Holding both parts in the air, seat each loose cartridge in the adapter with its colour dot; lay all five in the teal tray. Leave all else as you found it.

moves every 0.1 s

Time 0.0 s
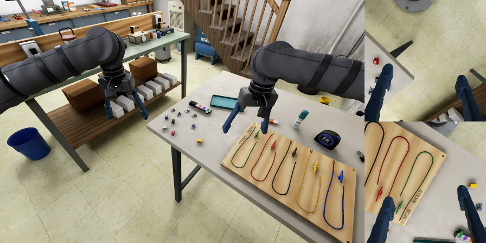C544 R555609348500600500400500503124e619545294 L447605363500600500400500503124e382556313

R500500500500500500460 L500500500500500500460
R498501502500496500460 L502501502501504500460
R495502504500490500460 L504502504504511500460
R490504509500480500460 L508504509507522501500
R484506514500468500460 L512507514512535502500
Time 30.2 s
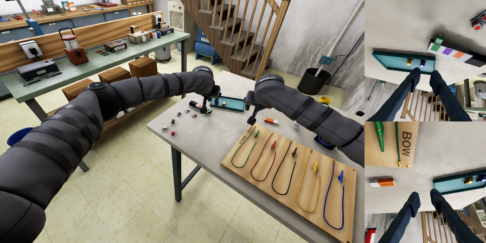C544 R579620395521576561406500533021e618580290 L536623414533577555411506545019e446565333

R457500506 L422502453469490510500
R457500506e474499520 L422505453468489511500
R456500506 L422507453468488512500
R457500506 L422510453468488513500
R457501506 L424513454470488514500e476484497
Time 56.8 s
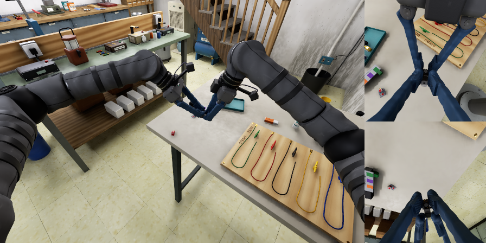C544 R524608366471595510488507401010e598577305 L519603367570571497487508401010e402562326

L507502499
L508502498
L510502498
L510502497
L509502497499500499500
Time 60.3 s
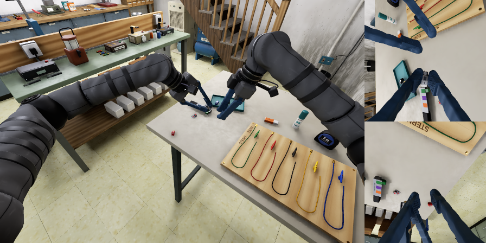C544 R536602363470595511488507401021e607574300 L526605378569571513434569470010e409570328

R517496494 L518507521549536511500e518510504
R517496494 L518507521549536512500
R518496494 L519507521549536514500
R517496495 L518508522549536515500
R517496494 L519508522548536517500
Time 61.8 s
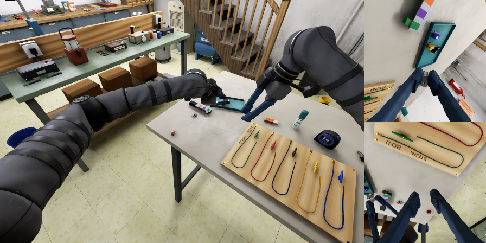C544 R556598356470595511488507401021e621572290 L549615403558563551512431572010e435574332

R517497494 L519509521543531533500
R517498494 L519510521542530535500
R517498494 L519510521541530536500
R518498494 L519511521540529538500
R518497494 L519511521539529539500
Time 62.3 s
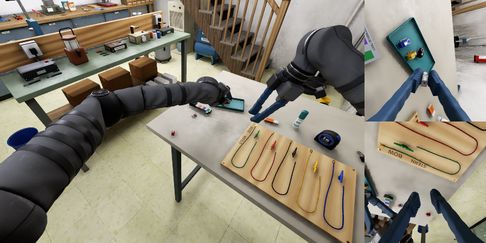C544 R563597354470595511488507401021e626571286 L556619411553558562566426513010e447570333

R517497494 L520512521539528540500
R517497494 L520513521538527541500
R517498495 L519514520536526541500
R517498495 L518515519534524540500
R514498495 L515515516528519534500
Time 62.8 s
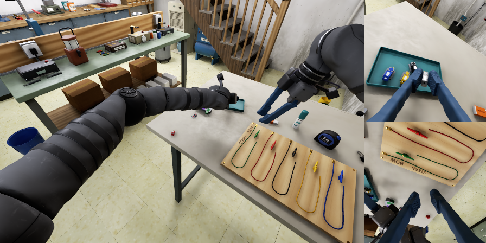C544 R569596352470595511488507401021e629570282 L564625419547552571588477459010e463567330

R510499496 L511514512521514526500
L507509507513508516500
R503500499
hold
hold
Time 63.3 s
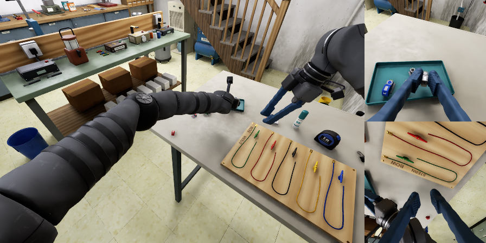C544 R571596351470595510488507401021e631570280 L566627421544549575586500449010e472568327

L500501500
L500501500
hold
L500505499
L500510498499501500500
L500514498
L500515499
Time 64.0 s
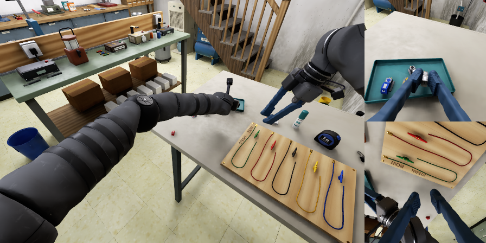C544 R571596351470595510488507401021e631570280 L566630421545550574586500448010e472570327

L500513499
L500510500
hold
L500503500500500499510
L500501500500500500509
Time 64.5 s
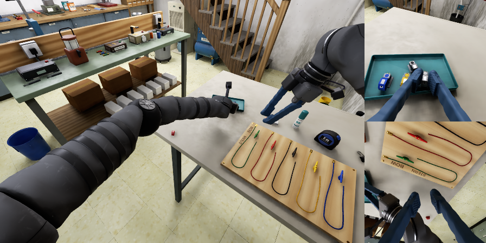C544 R571596351470595510488507401021e631570280 L566634421545550574585500448010e473572326

hold
hold
L500499500
R497502504504497497500 L499493500
R493506509509493494500 L499485500
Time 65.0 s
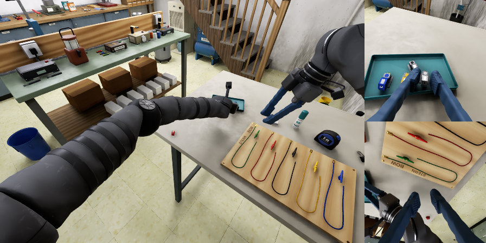C544 R571596351471595511488508401021e631570280 L566633421545550574585500448019e473572326

R486512518516486488500 L491475498499501501500e483474510
R480517526523480482500e478530515 L481468494497502504500
R476521532526476476500 L466470489493506509500
R473523535528474472500 L454477484488509513500
R473523536527473468500 L447488481485512517500
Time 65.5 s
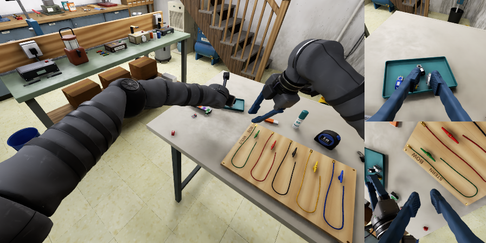C544 R564602361488594532518533407021e623580286 L558623418545557569583503444019e462558331

R472522537526474466500 L444495479483513518500
R472522536524475463500 L444500478482515519500
R471521536522476461500 L444503478481516518500
R471521536520477459500 L446506478480518518500
R471521535518479457500 L447509478480518517500
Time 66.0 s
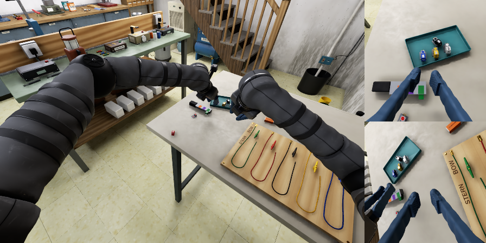C544 R553611375515579559564538433021e608593293 L536623411538580547570508429019e446547334

R472521535515481456500 L449513478480519515500
R473520533513483457500 L452516479481518514500
R477516527510487463500 L461518483484515510500
R483511520508491472500 L473518487489510507500
R490507512505495483500 L485513492493506504500
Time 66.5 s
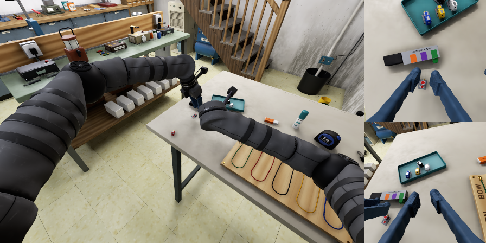C544 R544618386536555576588506453021e594595299 L519628404531593520553501415019e440552334

R495503506503497491500 L493508496
R499501503
hold
hold
hold
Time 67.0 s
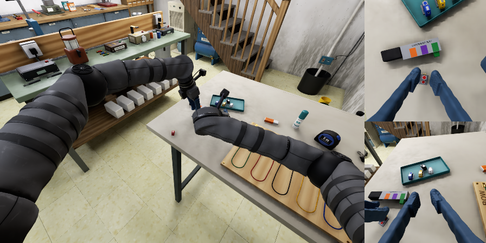C544 R543619388538550578590500456021e593594300 L518630403530594517551499414019e440553334

L500507500501500501500e502499500
L500513500e503502500
L500517500
L501518500
L500515500
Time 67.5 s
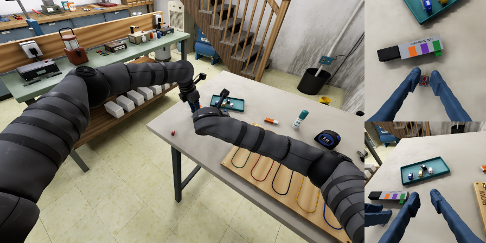C544 R543619388538550578590500456021e593594300 L518635403529594517551500414019e441555334

L500512500
hold
L500503500500500500481
hold
hold
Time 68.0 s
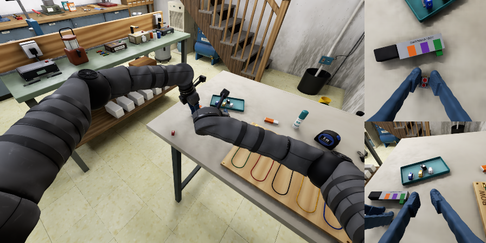C544 R543619388538550578590500456021e593594300 L518637403529594517551500414011e441557334

hold
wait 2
L500499500
L499491500
R498500500 L496482500500497500500
R490500497500499500500 L483478500498484501500
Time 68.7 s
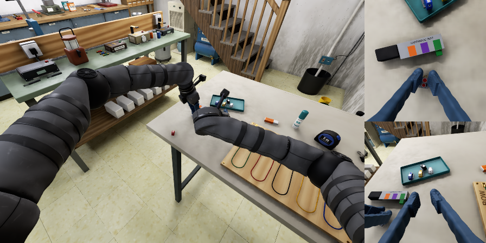C544 R543619388538550578590500456021e593594300 L517635403529594518551501414010e441555334

R479501494499497500500 L469480499496470503500
R460502489499493500500 L458486499495457504500e483465497
R444503485499490500500 L454491499495450504500e488463496
R432504481500487500500 L453495498497446504500
R425505480500486501500 L453498498499445503500
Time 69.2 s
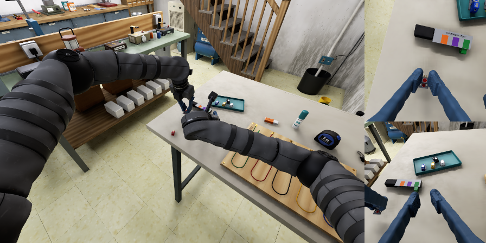C544 R528620384531550581593500464021e585596302 L503630403514596524587499451010e435543333

R423506479500486501500 L452500498502444502500e493478496
R423508479500486501500 L452502498504445502500e489488497
R425512479500486500500 L449506498506448501500e482499498
R430514480500487500500 L449510498507454500500e480504499
R445516484500490500500 L460516499505467500500e484508500
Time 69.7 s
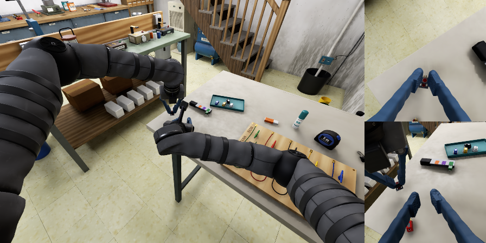C544 R499623376516550585598500482021e570599304 L484631402493595531598501519010e429538332

R461517489500493500500 L476519499
R479512494 L490517499
L496512500
L499506500
L500503500501500500511
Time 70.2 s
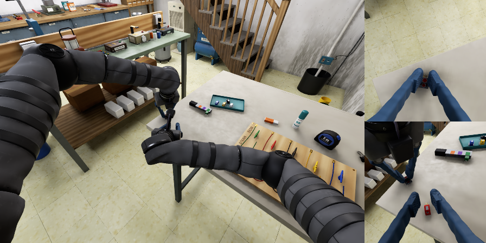C544 R489628373511550586599500487021e564600304 L478637402487594532594501535010e428541332

hold
hold
L500500500500500500500
hold
hold
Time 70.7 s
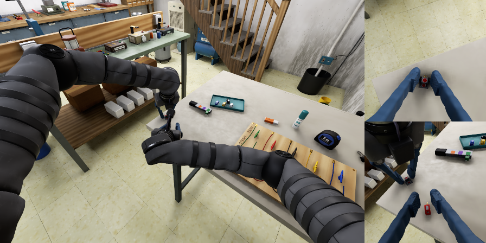C544 R489628373510550586599500488021e564600304 L478637402487594532594501535021e428541332

hold
hold
L500491500
R500501500500499500500 L500484500499500499500
L500482501491500497500
L499487502483499494500
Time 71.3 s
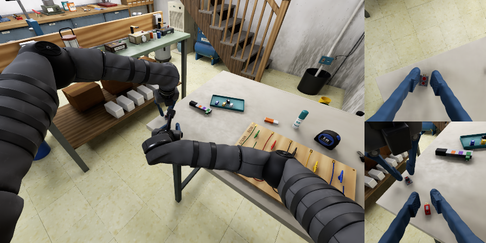C544 R489628373510550586599500488021e565600305 L478633402489595529594501535021e427540332

L499492503476499491500
R500501500 L500495502474500490500
L501497500477500491500
L501498499483500492500
L501499499490500495500
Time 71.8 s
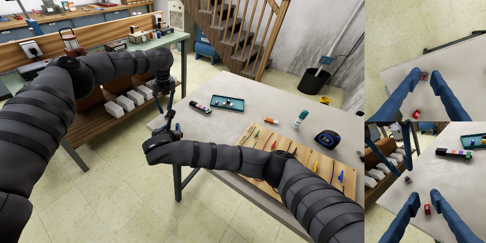C544 R489628373510550586599500488021e565600304 L478631402500600499594501535021e434549334

hold
hold
hold
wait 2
R500506499501500500500 L499506500
R499512499501499500500 L499512500
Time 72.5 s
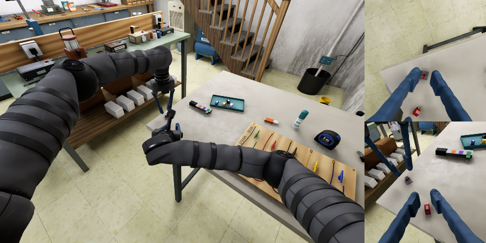C544 R489628373510550586599500489021e565600304 L478631402501600497594500535021e435551334

R499517498 L498517500
R500517499 L499518501
R500515499 L500515500
R500511500 L500511500
R500507500 L500506500
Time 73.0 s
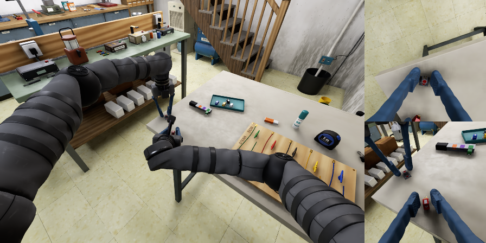C544 R489634373509550586599500489021e565601303 L478637403501600497594500535021e436554334

R499503500500500500479 L500503500500500500479
hold
R500501500 L500501500
hold
hold
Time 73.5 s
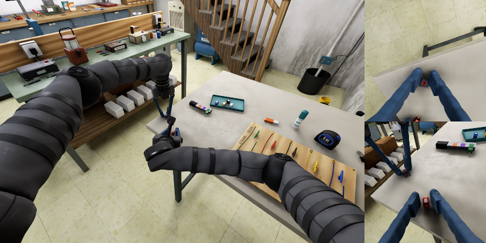C544 R488635373509550586599500489012e565602303 L478638403501600497594500535011e436555334

R500500500
R500498500 L500499500
R500490500 L500490500
R501479500500499500500 L502479500500501500500e502485500
R506461502500493500500 L511461500500504500500
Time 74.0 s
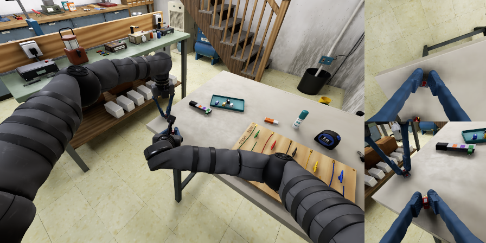C544 R488633373509550586599500490010e565601304 L478636403501600497594500535010e436553334

R513449506500487500500 L523449499500509500500
R520449516500479500500 L538451490500514500500
R522459525500476500500 L546462481500516500500
R516473529500480500500 L539478474499513500500e507480498
R508484528 L526489473
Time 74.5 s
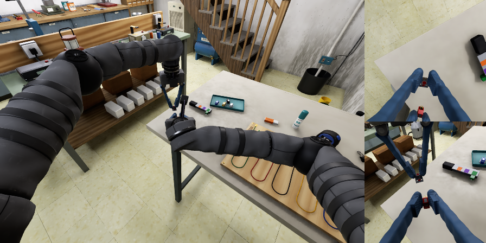C544 R495617379490550586599500512010e584587307 L490620398501600497598500520010e440544334

R502492520 L512495480
hold
R500499505501499500500
hold
hold
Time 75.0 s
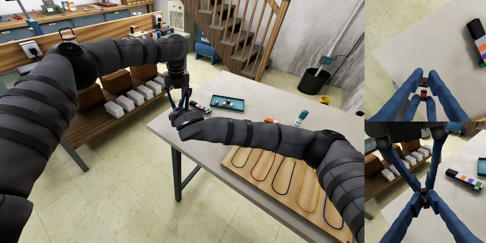C544 R495615384485549586598500517010e586583308 L494619393501600496598500518010e439541333

R500501500
hold
R499502501499499499500
R497502503
R496502504499499499500
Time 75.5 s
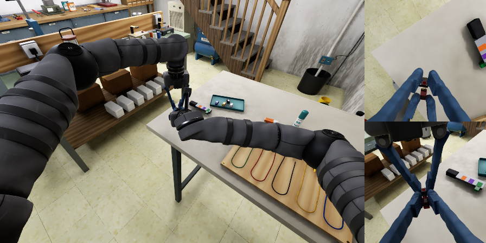C544 R495615385485550585598499518010e586583308 L493619393501600496598500518010e439541333

R497501505
R498501505
R499500505
R499500506
R500500506500500500500
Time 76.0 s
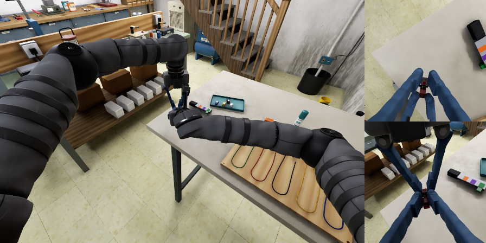C544 R494616386484551585598499519010e585582308 L493619394501600497598500518010e439541333

R500500507
R499501507
R499500507
R499499508
R500499508
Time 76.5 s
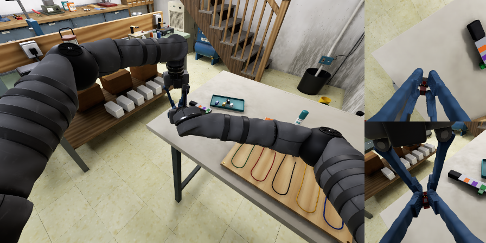C544 R494615388484551585598499519010e584581309 L493619394501600497598500518010e439541333

R500498509
hold
R501499507
R501499505
hold
R501500502
R502501500
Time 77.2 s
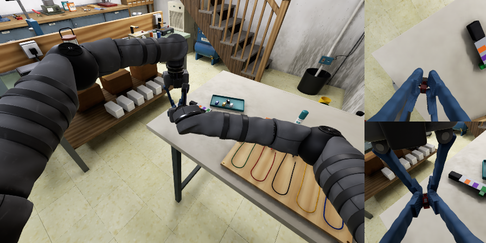C544 R493615389484551584598499519010e584581309 L493619394501600497598500518010e439541333

R502501498
R501501497
R501501497
hold
hold
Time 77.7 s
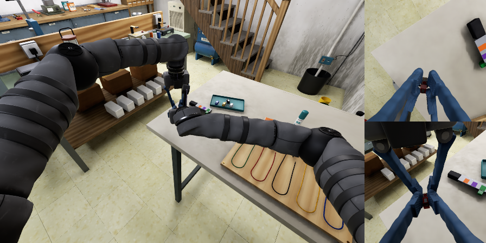C544 R494615388484550585598499519010e584582309 L494619393501600496598500518010e439541333

hold
L500500500501500500511
hold
hold
hold
hold
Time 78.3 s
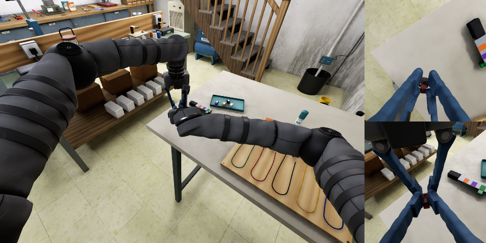C544 R494616388484550585598499519010e584582309 L494619393501600497598500518019e439541333

hold
L500499501
L499493505
L498486510500500500519
R508499500 L496480512
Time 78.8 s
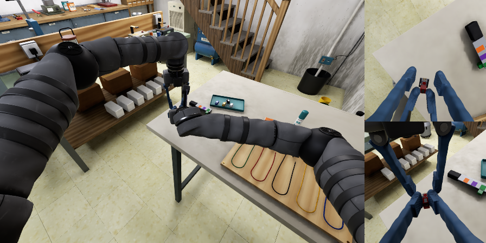C544 R494616388484550585598499519010e584582309 L493617395501600497598500518040e439541333

R518498501500501500500 L493478510
R536499508500502500500 L485474504
R553500517500504500500 L476470497
R564502526500505501500e540489487 L474472493
R570503532500505501500 L478477492
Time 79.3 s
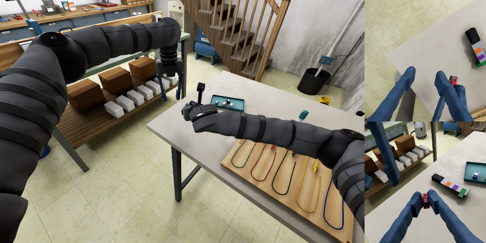C544 R510616393488550586599499515010e594580306 L486606395501600498598500518040e435536332

R572505535500505501500 L486487494
R572506536500505500500
R572507537500505500500
R571507538500505500500
R571508538500505501500
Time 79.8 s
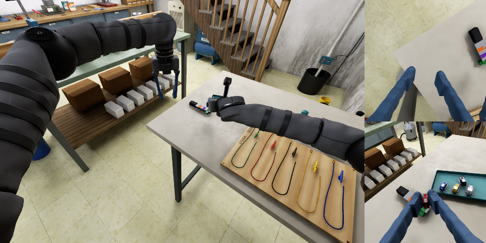C544 R538618407493551586600500508010e607576300 L484604394501600497598500518040e431534331

R570509539500505501500
R570511539501505501500
R570512539501505501500
R568514538501505500500
R564517536501505500500
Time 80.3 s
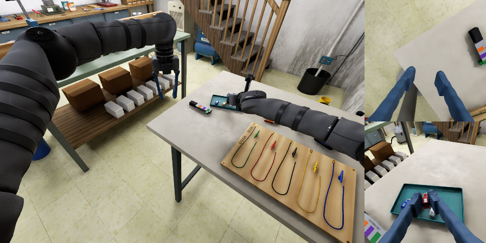C544 R564623423498550586600501501010e611575298 L484604394501600497598500518040e431534331

R551518528500504500500
R536518520500503500500
R520513511
hold
hold
